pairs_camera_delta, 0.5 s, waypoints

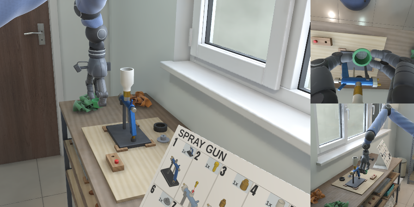R -218 -6 1227, -4 93 38, -42 -36 84, 43, tips 0 -36 160, 15 30 160, -15 31 160. Camera 603, 3 -94 -35

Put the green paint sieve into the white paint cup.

position x=+37 y=-106 z=-32 rotation rx=+1.9 ry=-16.7 rz=-5.1 grip=-15 thumb thumb_x=+0 thumb_y=+3 thumb_z=-1 index index_x=+0 index_y=-4 index_z=-2 middle middle_x=+0 middle_y=-4 middle_z=-2
